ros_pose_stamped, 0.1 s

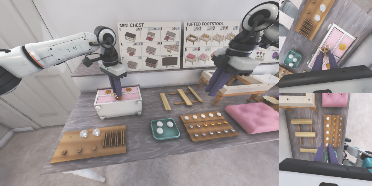R 471 -320 213, 1 0 -100, -100 0 -1, 17. L 518 117 158, 0 -1 -100, 66 75 -1, 21. Base. Head 0 42. Camera 154 0 488, 74 0 -67, 0 -100 0
right_pose: {position: {x: 0.4710, y: -0.3200, z: 0.2126}, orientation: {x: -0.706, y: 0.709, z: -0.002, w: 0.002}}
right_gripper: {position: 0.0174}
left_pose: {position: {x: 0.5181, y: 0.1167, z: 0.1579}, orientation: {x: 0.351, y: 0.936, z: -0.004, w: 0.001}}
left_gripper: {position: 0.0214}
base: {forward: 0.0000, left: 0.0000, turn_left: 0.000}
head: {pan: 0.002, tilt: 0.734}

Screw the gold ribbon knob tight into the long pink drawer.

right_pose: {position: {x: 0.4709, y: -0.3201, z: 0.2126}, orientation: {x: -0.706, y: 0.709, z: -0.002, w: 0.002}}
left_pose: {position: {x: 0.5181, y: 0.1165, z: 0.1585}, orientation: {x: 0.351, y: 0.936, z: -0.001, w: 0.001}}
left_gripper: {position: 0.0614}
base: {forward: 0.0000, left: 0.0001, turn_left: 0.000}
